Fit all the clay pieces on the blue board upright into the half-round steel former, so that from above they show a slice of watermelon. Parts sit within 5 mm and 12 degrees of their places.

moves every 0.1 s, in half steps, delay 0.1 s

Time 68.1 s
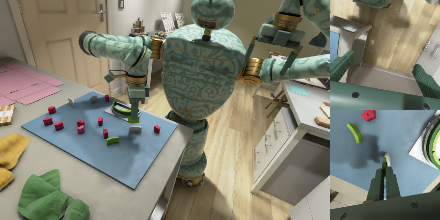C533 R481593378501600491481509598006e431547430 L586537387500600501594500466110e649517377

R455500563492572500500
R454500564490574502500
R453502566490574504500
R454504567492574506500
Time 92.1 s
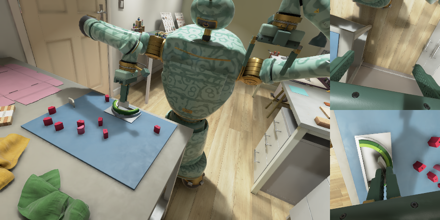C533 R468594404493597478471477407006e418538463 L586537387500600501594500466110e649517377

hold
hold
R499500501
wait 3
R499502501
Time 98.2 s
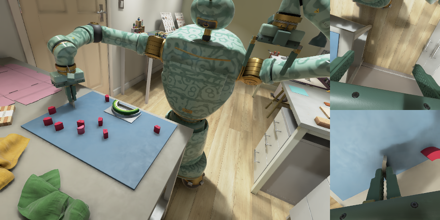C533 R412605410501600500433501426007e416547482 L586537387500600501594500466110e649517377

hold
hold
hold
R503488500
R507474501500504500500
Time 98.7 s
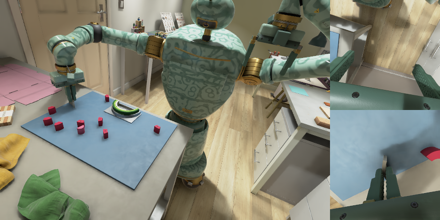C533 R412605410501600500433501426006e416547482 L586537387500600501594500466110e649517377

R525458500500518500500
R548450499503534497500
R574456496503554494500
R596468493504570493500
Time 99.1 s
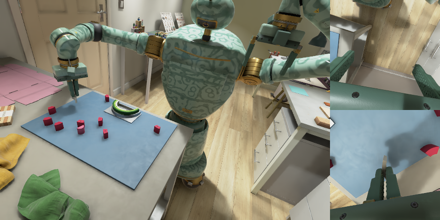C533 R417597410501600501424502436006e417545481 L586537387500600501594500466110e649517377

R606482495503576491500
R610494493501580490500
R610500493501580490500e498494479
R610502493500580489500e501492473
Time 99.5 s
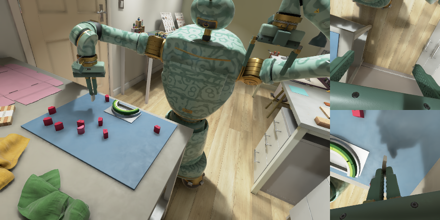C533 R439593409507600501401507486006e416544477 L586537387500600501594500466110e649517377

R610502490497580489500
R609502492496578490500
R603504492496576490500
R592506492496568490500
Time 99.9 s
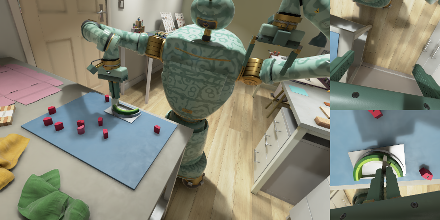C533 R462593407511599494411513543006e417543470 L586537387500600501594500466110e649517377

R566504492496548493500
R538502495496526496500
R517502500497512497500
hold
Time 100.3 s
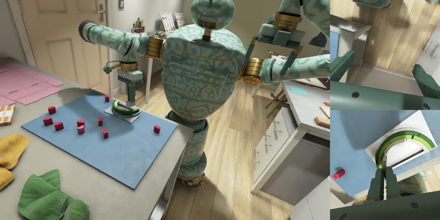C533 R477594405512598487433517572006e418543462 L586537387500600501594500466110e649517377

R500498500
R500498500
hold
hold
R500504500499498499500
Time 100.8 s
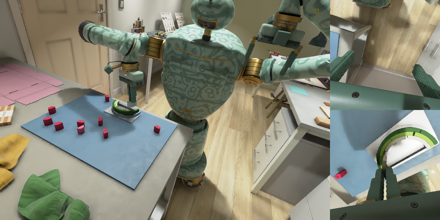C533 R477594405512598486434518573006e418543462 L586537387500600501594500466110e649517377

R500510500
R500514500
R500516500499502499500
R497514497499516499500
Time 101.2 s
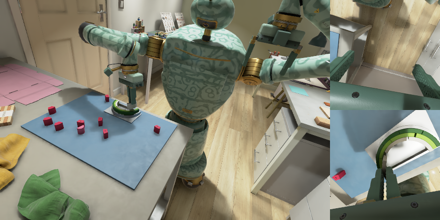C533 R477597405513598486434519573006e417544462 L586537387500600501594500466110e649517377

R496510493500526500500e500496497
R497512494500520500500e501498496
R499516499
R500516500
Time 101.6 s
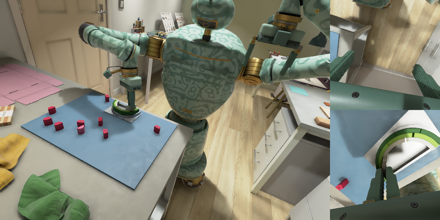C533 R476600404511598484445520581006e417545462 L586537387500600501594500466110e649517377

R501514501
R501510501
R501506501500500500514
hold
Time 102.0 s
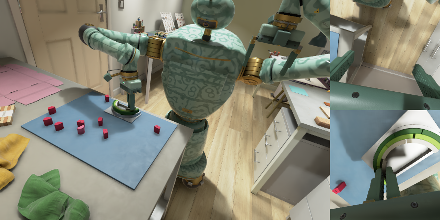C533 R476603404511598484445520581007e417546462 L586537387500600501594500466110e649517377

hold
hold
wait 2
R499490501
R499482501500500500506
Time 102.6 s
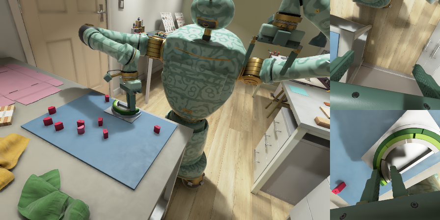C533 R477603404511598484445520581020e417546461 L586537387500600501594500466110e649517377

R496474504501494501500
R489470509501484501500
R473476521504464504500
R458486532506444506500
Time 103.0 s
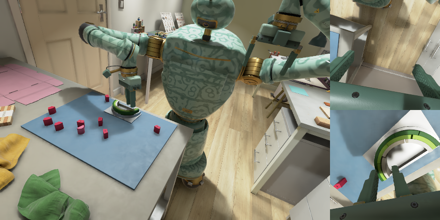C533 R475598405512598485440519578026e417545463 L586537387500600501594500466110e649517377

R449494537506432508500
R445498542506426508500
R445500542504424510500
R444502540503424511500
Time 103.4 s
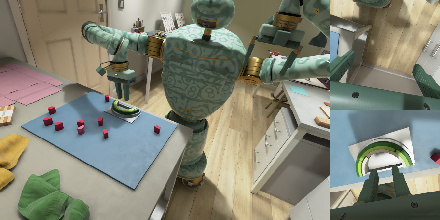C533 R465596412512599495410513542026e416545473 L586537387500600501594500466110e649517377

R444504540503426511500
R444504540500426511500
R445504536500428511500
R451506533499436510500
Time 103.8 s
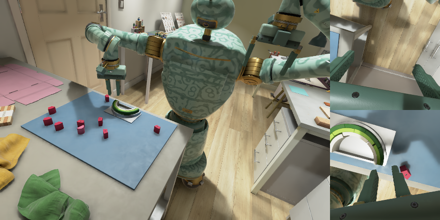C533 R453597421506600500401506488026e417548484 L586537387500600501594500466110e649517377

R466506523499454507500
R482502513499474504500
R492500506500488503500
hold
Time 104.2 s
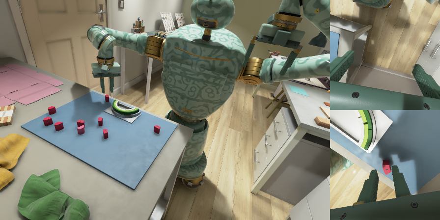C533 R445598426501600500411501454026e418550492 L586537387500600501594500466110e649517377

R500500500
hold
R500502500
R501510501
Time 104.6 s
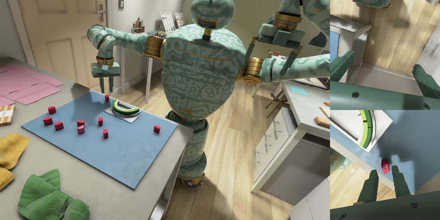C533 R445598426500600501412501453026e418550492 L586537387500600501594500466110e649517377

R501520501500502500500
R501524501
R500522500
R500518500
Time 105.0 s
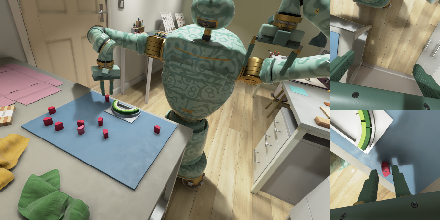C533 R445602426501600501412501453026e418551492 L586537387500600501594500466110e649517377

R500512500
hold
hold
R501500501500500500486
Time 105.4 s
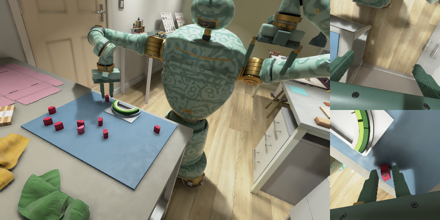C533 R445605426500600501412501453026e418551492 L586537387500600501594500466110e649517377

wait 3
R500500500500500500497
hold
hold
R499488501
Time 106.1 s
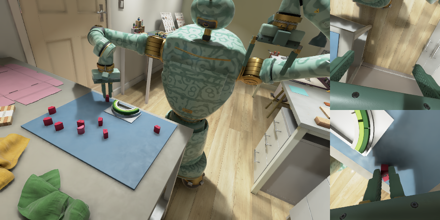C533 R445605426500600501412501453014e418551492 L586537387500600501594500466110e649517377

R501474501
R504460499500504500500
R510452496500512500500
R524458487501532496500
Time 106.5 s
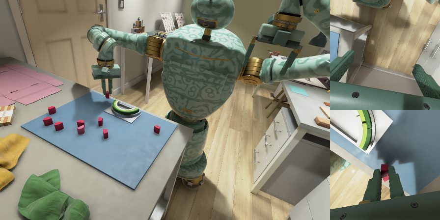C533 R446599426501600501410501455014e418551492 L586537387500600501594500466110e649517377

R538470478503552491500
R548484471503564489500e493478459
R553494468501570487500e494478460
R553498468498572487500
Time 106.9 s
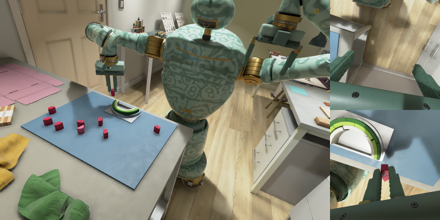C533 R454593421507600501400507494014e417547484 L586537387500600501594500466110e649517377

R553500465496572487500
R553502465496572487500
R553502465494572489500
R551502466491568489500
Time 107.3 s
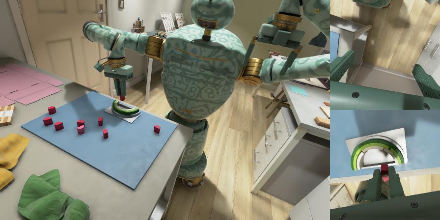C533 R465593413514599493412515546014e416545476 L586537387500600501594500466110e649517377

R544502470491562489500e503496472
R529502478493544493500e501494482
R517502489496524496500
R507500496499510499500
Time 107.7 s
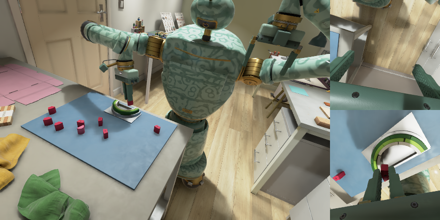C533 R474594407514597482438523575014e417544469 L586536387500600501594500466110e649517377

R503500500
hold
hold
hold
hold
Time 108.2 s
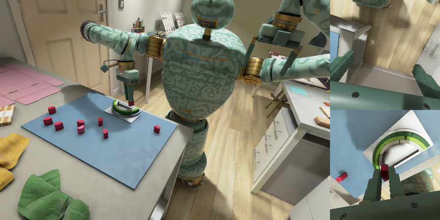C533 R474594407514597482439523576014e417544469 L586537387500600501594500466110e649517377

hold
R499498501
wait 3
R501504501
R501510501501500499500
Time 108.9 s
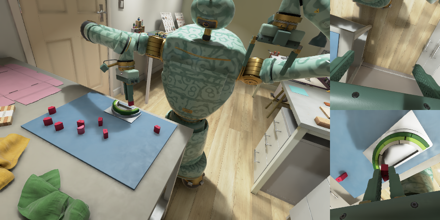C533 R474594407514597482439523576014e417544469 L586537387500600501594500466110e649517377

R501516501
R501518501
R501522501499498499500
R503522500499496499500
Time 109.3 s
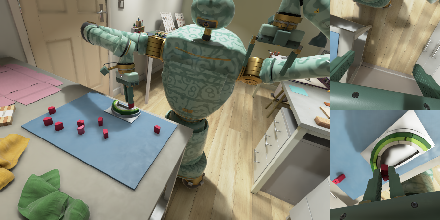C533 R474597407515597483439523576014e417545469 L586537387500600501594500466110e649517377

R503520500500494500500
R504514499500492500500
R504510499500494500500
R503506500500496500500
